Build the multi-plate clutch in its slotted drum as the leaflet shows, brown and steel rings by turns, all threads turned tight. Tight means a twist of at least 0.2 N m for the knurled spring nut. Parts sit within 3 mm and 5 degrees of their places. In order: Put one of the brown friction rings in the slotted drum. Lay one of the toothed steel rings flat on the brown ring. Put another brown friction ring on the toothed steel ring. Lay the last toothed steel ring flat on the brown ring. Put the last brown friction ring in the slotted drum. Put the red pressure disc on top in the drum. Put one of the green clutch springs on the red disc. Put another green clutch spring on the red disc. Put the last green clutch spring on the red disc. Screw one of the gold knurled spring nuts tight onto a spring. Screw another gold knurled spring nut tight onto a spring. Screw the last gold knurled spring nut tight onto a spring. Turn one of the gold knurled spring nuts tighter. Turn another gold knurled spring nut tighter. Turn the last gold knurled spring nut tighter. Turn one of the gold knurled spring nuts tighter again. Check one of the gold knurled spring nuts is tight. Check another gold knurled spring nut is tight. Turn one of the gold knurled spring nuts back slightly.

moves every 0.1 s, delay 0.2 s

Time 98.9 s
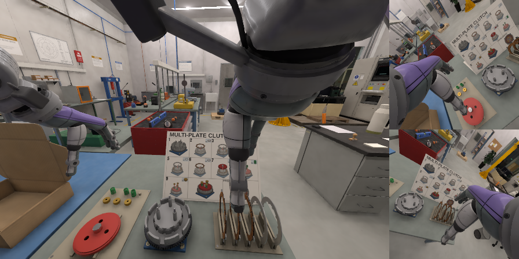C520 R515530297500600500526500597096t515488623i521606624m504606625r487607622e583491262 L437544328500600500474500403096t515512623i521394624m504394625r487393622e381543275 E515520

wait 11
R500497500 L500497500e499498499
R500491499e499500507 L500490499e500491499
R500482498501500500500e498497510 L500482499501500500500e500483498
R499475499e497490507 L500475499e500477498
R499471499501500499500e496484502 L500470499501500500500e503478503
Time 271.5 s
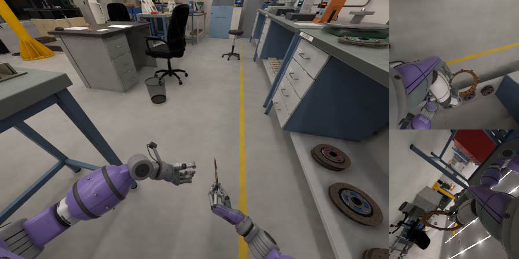C545 R523639310492496600401494492000t514538624i525549625m505552625r490543556e573603205 L501624321598507518507400500019t517476607i517429608m506457574r490460566e404591258 E514545

R500478501e496477500 L500478500e504479497
R500477500e497477499 L500477500e503478497
R500480500e497478499 L500479500e503479497
R500480500e497478500 L500480500e503479497
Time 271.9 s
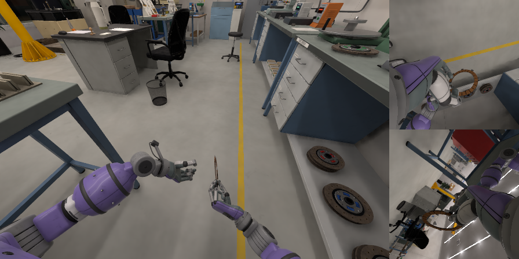C545 R523641313492496600401494492000t514538624i525549625m505552625r490543556e573604208 L502625324598506518507400500019t517476607i517429608m506457574r490460566e406593260 E514545

R500480500e497478500 L500480500e503480497
R500478500e498478499 L500478500e503479498
R500477500e497478499 L500478501e503479498
R500478500e497478499 L500479501e503479498
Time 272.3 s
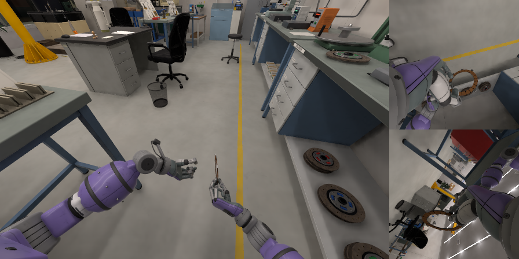C545 R524642316492496600401494492000t514538624i525549625m505552625r490543556e572605211 L503627327598506518506400501019t517476607i517429608m506457574r490460566e408594262 E514545

R500479500e498479499 L500479500e503480498
R500479500e498479499 L500478500e502480498
R500480500e498479499 L500479500e502480498
R500478500e499479499 L500478500e502480498
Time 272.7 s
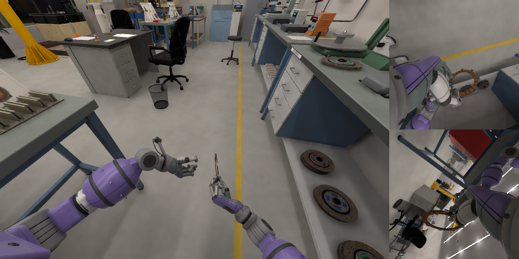C545 R525642319492496600401494492000t514538624i525549625m505552625r490543556e572605213 L504627330598507518507400500019t517476607i517429608m506457574r490460566e410595264 E514545

R500479500i493483491m500484490e499480499 L500480500e502481498
R500478500e499480499 L500479500e502481499
R500480501e498480500 L500480500e502481498
R501478501e499479499 L500477500e502480499
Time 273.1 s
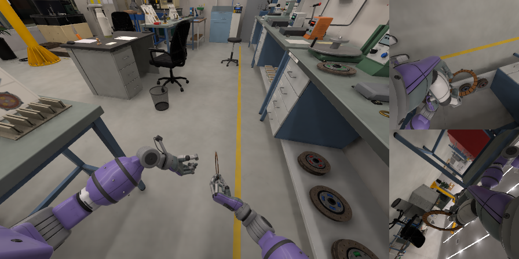C545 R525643321492496600401494492000t514539624i524549625m505552625r490543556e572605215 L504627332598507518507400501019t517476607i517429608m506457574r490460566e411596265 E514545

R500478500e499479499 L500478500e502480499
R500479500e499479499 L501479500e502480499
R500479500e499480499 L500479500e502481498
R500478500e499480498 L500479500e502481498
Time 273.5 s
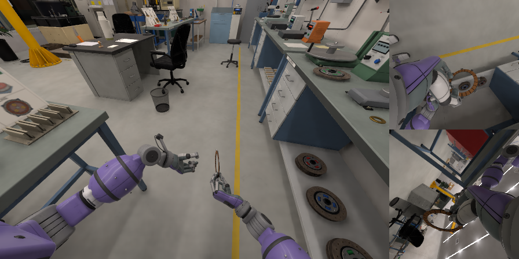C545 R526642323492496600401494492000t515539624i524550626m506552625r490543556e572606217 L505627334598507518507400500019t517476607i517429608m506457574r490460566e413596266 E514545

R500479500e499480499 L500479500e502481498
R500480500e498480499 L500479500e502481499
R500479500e498480499 L500479500e502480498
R500477500e498479499 L500478500e503480498
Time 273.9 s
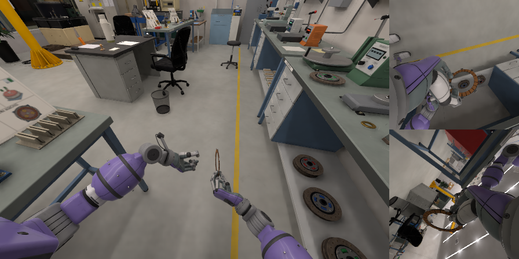C545 R527642325492496600401494492000t515539624i524550626m506552625r490543556e572606218 L505627336598507518507400500019t517476607i517429608m506457574r490460566e414597267 E514545

R499479500e497478499 L500480500e504480497
R499483500e495479501 L500483500e504480497
R500487499e495481501 L500487500e504482497
R500491499e496487500 L500491499499500500500e504488497
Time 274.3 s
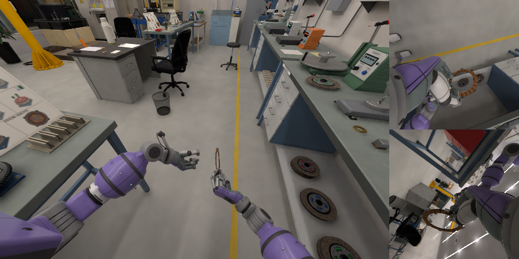C545 R527643327492496600401494492000t515539624i524550626m506552625r490543556e571607220 L506627338598507518507400500019t517476607i517429608m506457574r490460566e416598269 E514545

R500494499499500500500e497493499 L500494499e503494497
Le502499498
R500499500
hold
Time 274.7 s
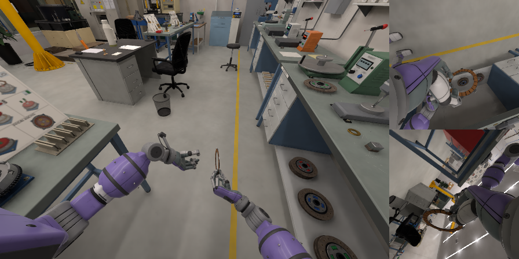C545 R527645328492497600401493492000t515539624i524550626m506552625r490543556e570606222 L506630339598507518506400501019t517476607i517429608m506457574r490460566e418598269 E514545

Ri495482492m499485491 L500499500
hold
hold
R501494501e500497500 L500495501e502498499
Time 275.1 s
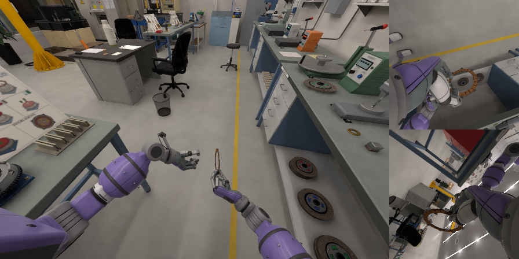C545 R527645328492497600401493492000t515539624i523551626m507552625r490543556e570606222 L506630339598507518507400501019t517476607i517429608m506457574r490460566e418598269 E514545

R501487502501500500500e498490500 L500487502e505493497
R501478503e496482501 L501478502501500500500e507485496
R500473502501500500500e496477500 L501473502501500500500e507479496
R500468502e498475498 L500468502501500500500e506477496
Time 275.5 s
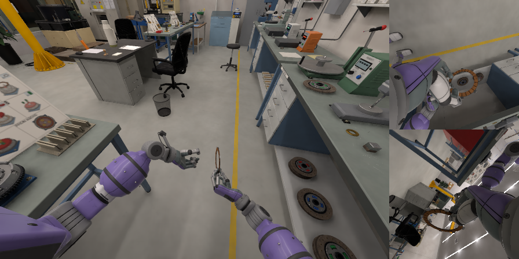C545 R528644329492496600401494492000t515539624i523550626m507552625r490543556e570607222 L506629341598506518506400501019t517476607i517429608m506457574r490460566e419600269 E514545

R500470501501500499500e497474499 L500470501e506476496
R500473501e496474500 L501474500501500500500e506476496
R500478500e494475501 L500477501e506476496
R500476501e494474502 L500476501e507476496
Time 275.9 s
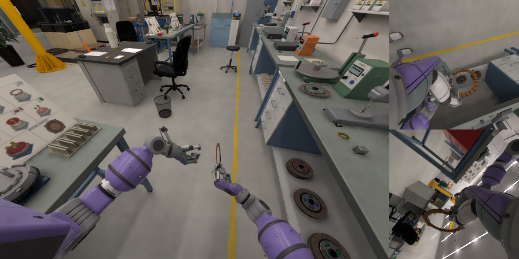C545 R529643335492495600401495492000t515539624i523550626m507552625r490543556e570608226 L508627345598506518506400500019t517476607i517429608m506457574r490460566e423601272 E514545

R500478500e493474502 L500477500e508476495
R500479500e492474502 L500479499e508475495
R500481499e491475502 L500482498499500500500e509476494
R499487497499500500500e489476503 L500488498e511478493
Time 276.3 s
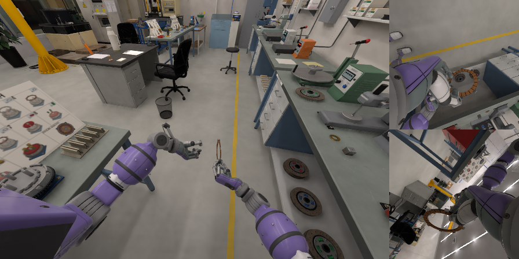C545 R531644341492495600401495492000t515539624i523550626m507552625r490543556e569608233 L509628352598506518506400499019t517476607i517429608m506457574r490460566e427602277 E514545

R499496495498500501500e488480503 L499496497498500500500e512483493
R499503496498500501500e491491502 L499504496498500501500e509493495
R499505497
hold
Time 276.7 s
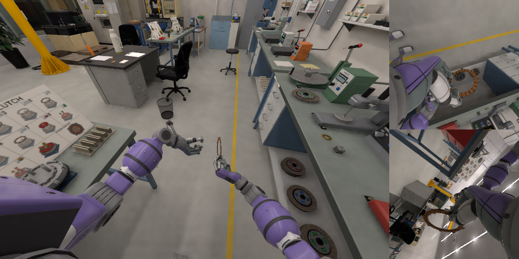C545 R533648349492496600401493492000t515539624i523550626m507552625r490543556e567607244 L511632360598506518506400501019t517476607i517429608m506457574r490460566e434601283 E514545

hold
hold
Rt506533483i496483492m498486492 L500499501500500500500i500500501
Lt501504506i499494508
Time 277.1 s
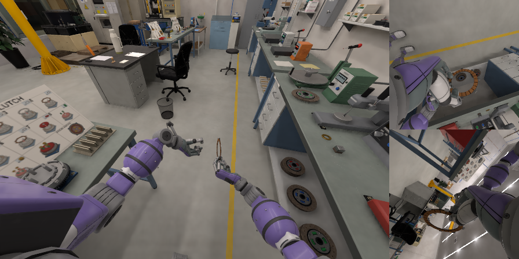C545 R532649348492497600401493492000t515539624i523550626m507552625r490543556e566606243 L511633359598507518507400501019t517476607i517429608m506457574r490460566e435601282 E514545

Lt502515515i498482515
Rm500485491 Lt501526517i498471514
Lt498529509i500477507
Lt498521501
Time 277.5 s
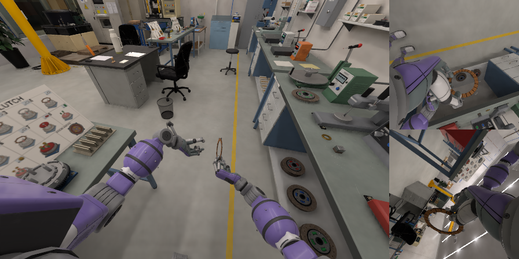C545 R532649348492497600401493492000t515540624i522552626m504552625r490543556e566606243 L511633360598507518507400501035t518486618i515415621m506457574r490460566e435601282 E514545

Lt498510499i501495499
Rt505532483m498486492
Lt499501500i500497499
hold
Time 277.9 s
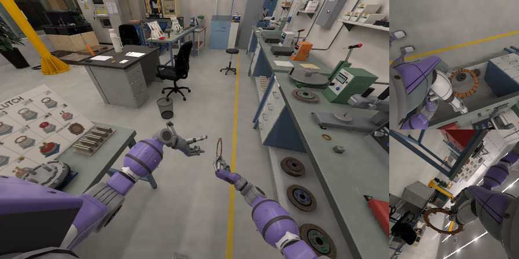C545 R532648348492497600401493492000t515539624i522552626m507552625r490543556e566606243 L511633360598507518507400501071t516512623i515396624m506457574r490460566e435601282 E514545

Rm500485491 L499499500t500496501i500509501
L496497500502502501500t500490502i500512502
L492495500504504503500t500487501i500511501
L486493500506508506500t500488500i500511500
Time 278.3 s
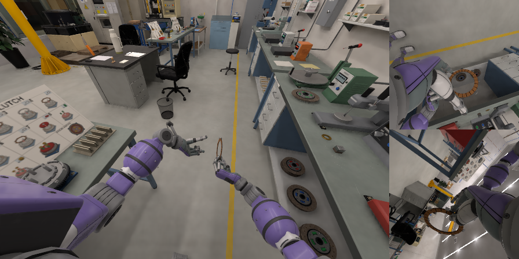C545 R532648348492497600401493492000t515540624i522552626m506552625r490543556e566606243 L511633360598507518507400501067t515510624i515401625m506457574r490460566e434601282 E514545

L481491499508510508500i500512500
L476489499510512509500t500494499i500512500
L475487499511514509500t500490500i500512500
L475487499511514510500t500487500i500510500
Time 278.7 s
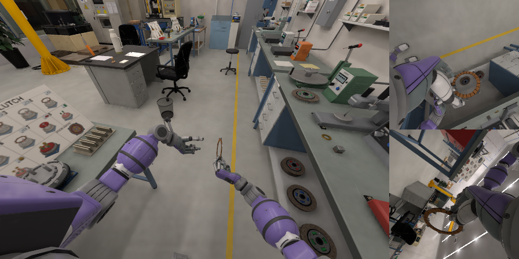C545 R532648348492497600401493492000t515540624i522552626m507552625r490543556e566606243 L504630359599514508515402490045t515496624i515416625m506457574r490460566e430599284 E514545

L475488498511514510500t500489500i500505500
L474488498511514510500t500495500i500501500
L474487498511514510500t500496500i500508499m500500499r500500499
L475487498511514510500t500501500i500501500m500500501r500501500
